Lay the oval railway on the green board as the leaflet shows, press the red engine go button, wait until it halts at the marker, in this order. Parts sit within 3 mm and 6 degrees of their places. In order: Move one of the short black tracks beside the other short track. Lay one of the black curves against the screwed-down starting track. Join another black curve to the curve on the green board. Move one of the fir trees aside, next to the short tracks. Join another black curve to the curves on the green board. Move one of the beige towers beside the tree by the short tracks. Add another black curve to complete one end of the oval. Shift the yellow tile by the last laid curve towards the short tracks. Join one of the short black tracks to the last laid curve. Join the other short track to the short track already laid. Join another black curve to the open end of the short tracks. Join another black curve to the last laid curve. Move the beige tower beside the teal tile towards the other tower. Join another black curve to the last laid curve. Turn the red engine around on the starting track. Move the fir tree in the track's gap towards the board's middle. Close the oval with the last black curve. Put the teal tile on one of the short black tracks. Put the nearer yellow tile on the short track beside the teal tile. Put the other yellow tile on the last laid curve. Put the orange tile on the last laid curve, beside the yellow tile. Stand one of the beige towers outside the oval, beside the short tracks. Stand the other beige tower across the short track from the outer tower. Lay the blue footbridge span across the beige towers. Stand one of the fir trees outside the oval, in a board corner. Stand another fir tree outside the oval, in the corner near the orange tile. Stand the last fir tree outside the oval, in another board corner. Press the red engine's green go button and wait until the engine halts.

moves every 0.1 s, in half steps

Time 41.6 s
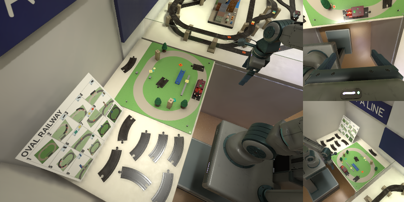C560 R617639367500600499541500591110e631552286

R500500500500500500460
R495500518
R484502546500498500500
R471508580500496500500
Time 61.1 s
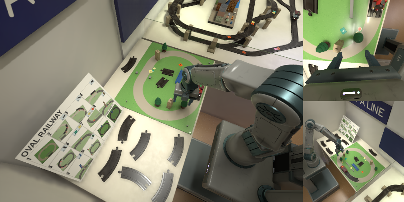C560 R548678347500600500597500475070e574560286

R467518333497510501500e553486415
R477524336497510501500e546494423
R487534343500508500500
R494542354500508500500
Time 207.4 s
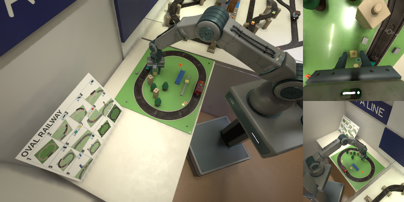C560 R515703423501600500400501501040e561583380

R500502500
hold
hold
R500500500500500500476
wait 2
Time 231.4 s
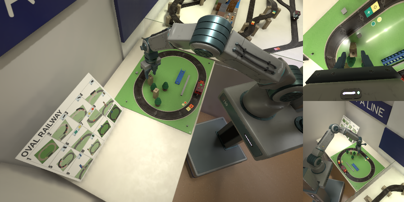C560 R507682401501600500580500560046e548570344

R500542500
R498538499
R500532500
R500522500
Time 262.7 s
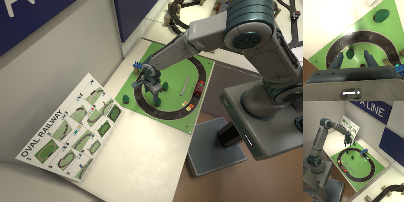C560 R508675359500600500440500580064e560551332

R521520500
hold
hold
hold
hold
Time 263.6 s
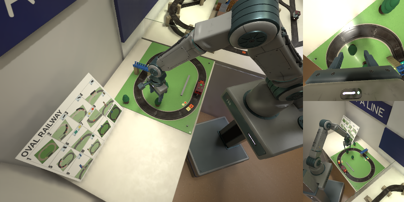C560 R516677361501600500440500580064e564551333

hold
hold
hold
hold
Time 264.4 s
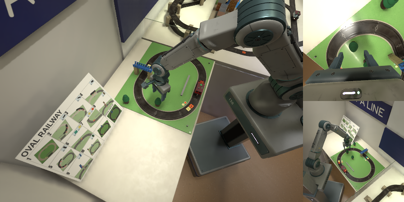C560 R518677362501600500440500580064e568551334

R499516497
R499514497
hold
hold
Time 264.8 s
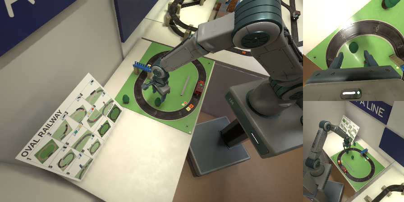C560 R518679361501600500440500580064e567553335

R500500500
hold
hold
R502512501
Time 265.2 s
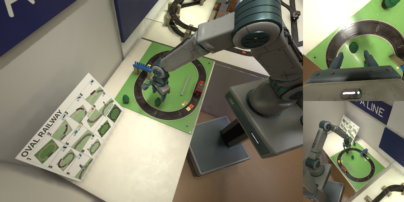C560 R518679362501600500440500580064e567553335

R501526503
R499548502
R497560501
R500566500
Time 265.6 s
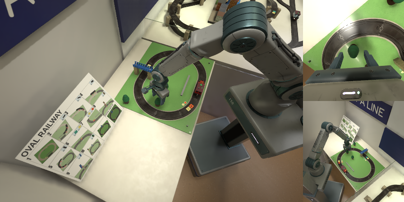C560 R518688362501600500440501580064e563558336

R500558500
R500542500
R500526500
R502514501
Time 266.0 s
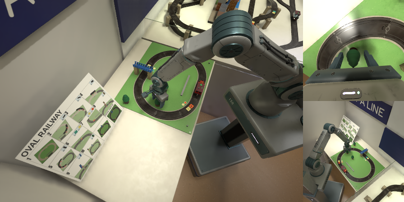C560 R518697362501600500440501580064e559564338

R500508500
hold
hold
hold
R502500501500500500470
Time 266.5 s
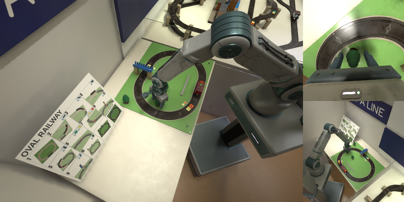C560 R518698362501600500440500580064e558565339

hold
hold
hold
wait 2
R508476493500500500504
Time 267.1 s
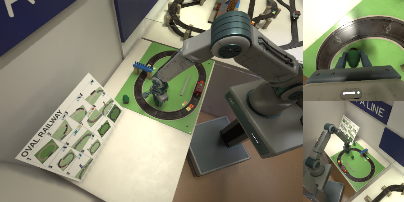C560 R518698362501600500440500580041e558565339

R518454483
R547446459
R574458438
R593472420498500499500e548442458
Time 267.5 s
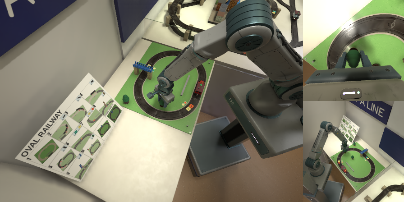C560 R526689355500600500440500580041e566554334

R598484414
R601496413
R597504416
R590510426
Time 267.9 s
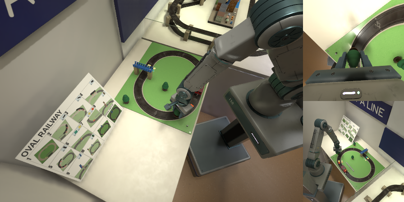C560 R546688337500600499440501580041e574546327

R575514436
R554518454
R534522471
R517516486
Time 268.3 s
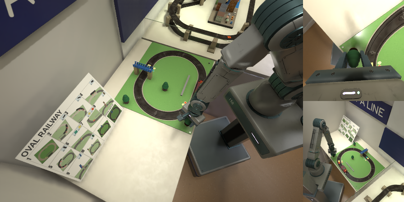C560 R558691327501600500440501580041e574546325

hold
R500500500
R500500500499500502500
hold
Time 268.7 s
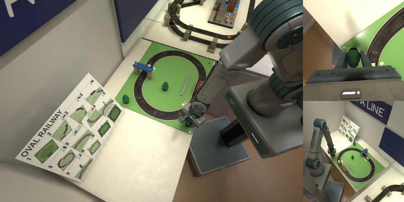C560 R559692327500600499440501580041e573546326

hold
hold
R502508501
R502516501503500499500
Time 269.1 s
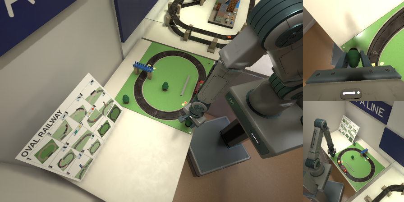C560 R559692327500600499440501580041e573546327

R502518501
R500512500
R499510502
R499512502
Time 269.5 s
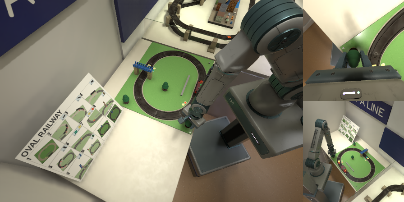C560 R559695327500600500440500580041e571549327

R500514500
R500510500
R500508500
hold
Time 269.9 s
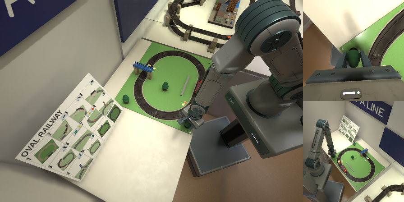C560 R559697327500600500440500580041e569551328

R500504500
hold
hold
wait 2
R500500500500500500523
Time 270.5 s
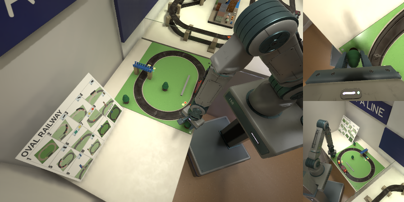C560 R559698327500600500440500580041e568551328

hold
hold
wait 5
R502500501
hold
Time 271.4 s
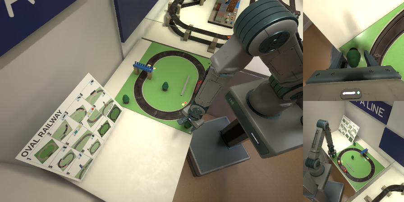C560 R559698327500600500440500580064e568551328

hold
hold
R500472500
R499438502
R497404505
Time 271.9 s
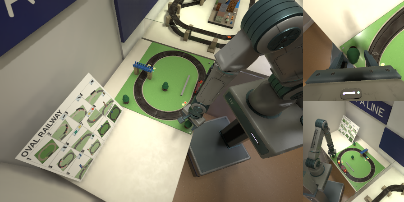C560 R559692327500600500440500580064e573547326

R492392519
R474412557e570446497
R457442597500500500500e526476532
R444472622e490500553
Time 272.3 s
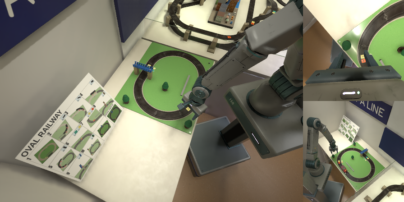C560 R555675337500600500440500580064e587535325

R441486627e472512560
R444496626e463524560
R444498626501500498500
R444500626
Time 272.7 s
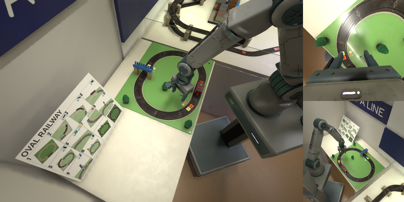C560 R545673359500600500440501580064e580539337

R444502625
R451508612
R456516594
R469526565
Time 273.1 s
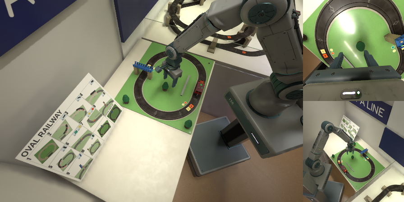C560 R533675385501600499440501580064e573547349

R482532538
R492524514
R498510504
hold
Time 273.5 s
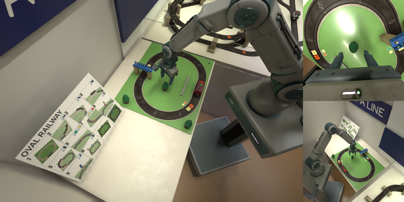C560 R530679390501600500440501580064e570551353

hold
R500510500
R500526500e483518498
R500546500e475532505
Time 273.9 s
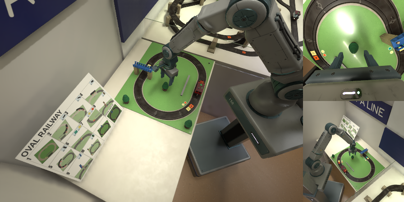C560 R531681390501600500440501580064e568553353

R498560499e472540514
R500564500
R502558501
R502544501
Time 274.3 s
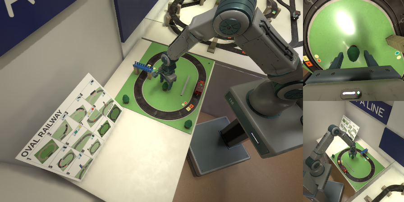C560 R530694390501600500440501580064e563560357

R500528500
R498514499
R500506500
R500502500
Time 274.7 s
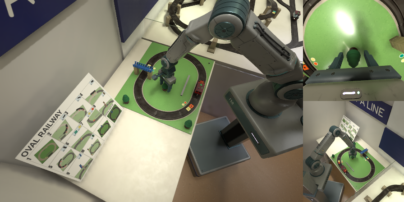C560 R530698390501600500440501580064e562563358

hold
hold
R500500500501500498470
hold
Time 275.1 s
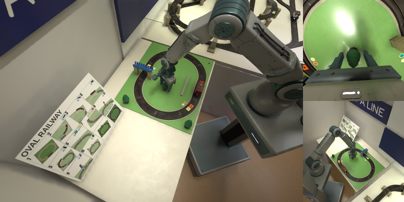C560 R530698390502600500440501580046e562563358

hold
hold
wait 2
R511478508500500500504
R528458520
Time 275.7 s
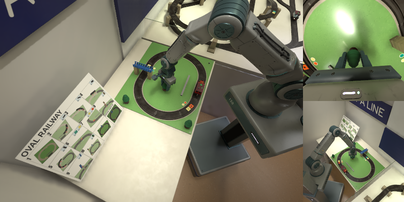C560 R531697391502600500440501580040e562563357

R561452542
R591464563
R609474577
R615482582
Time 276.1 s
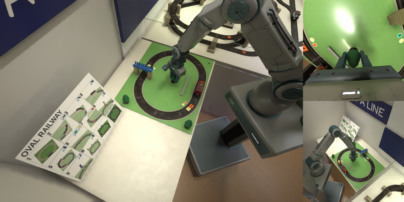C560 R544689400501600500440501580041e572553367

R618488581500500500500e561476573
R618492581e563482573
R618494581500502500500e566488572
R618498581e569492574
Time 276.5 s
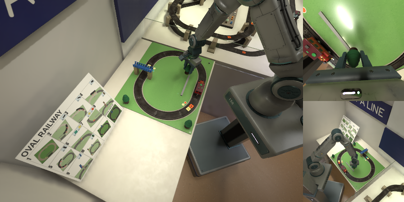C560 R570687418501600500440501580041e585549382

R618500581e570498572
R615502582e572502568
R615504582e572508564
R614508579e572512561
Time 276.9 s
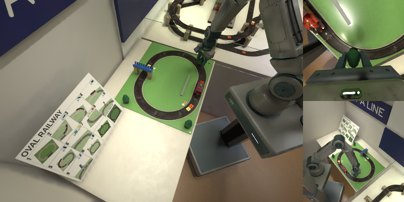C560 R594687435501600499441501581041e600549396

R605510570502500501500e565514556
R589512562
R567516545
R545520531
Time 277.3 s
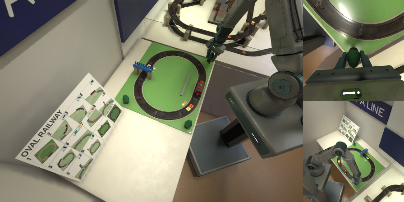C560 R612690447500600500441500581041e612553406

R522514514
R507506504
hold
hold
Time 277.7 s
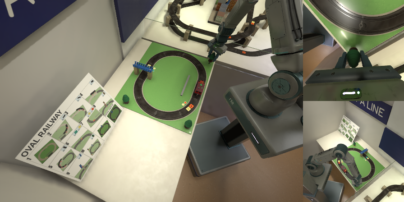C560 R615692449500600500441500581041e613554409

hold
R499510497
R497518496
R497518496
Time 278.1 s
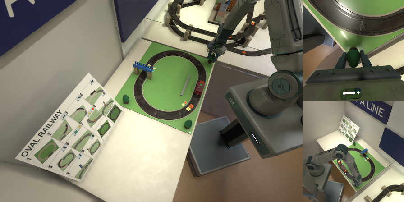C560 R614694449500600500441500581041e613556409

R498510499
R501510498
R500512500
R500514500
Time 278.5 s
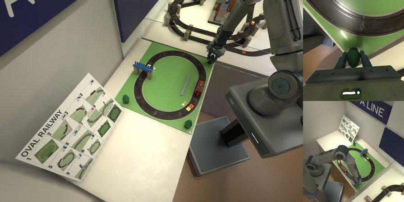C560 R614696448500600500441500581041e614557411

R500512500
R500508500
R500506500
hold
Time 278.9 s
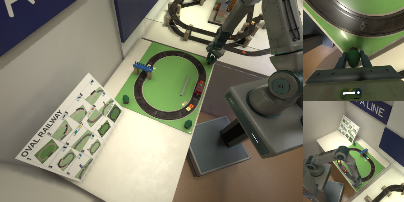C560 R614698448500600500441500581041e613559412

hold
R500500500500500500515
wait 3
R500500500
hold
hold
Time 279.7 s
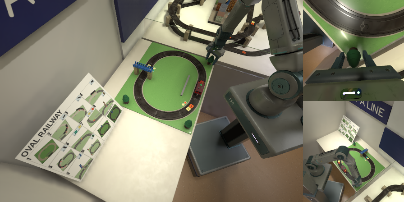C560 R614698448500600500441500581056e613559412

R500472500
R501442498
R498406495
R495394484
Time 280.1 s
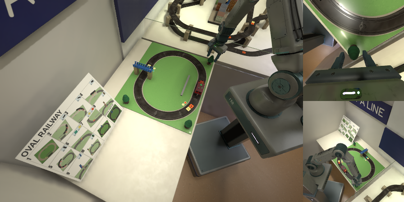C560 R614688448500600500441500581056e614551406

R475406453
R458436414
R444470388
R441490382e465466429
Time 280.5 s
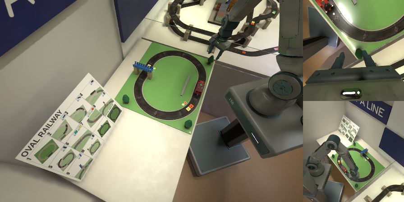C560 R609674437500600500441500581056e611538390

R442500380
R442502380
R442506380
R443512386
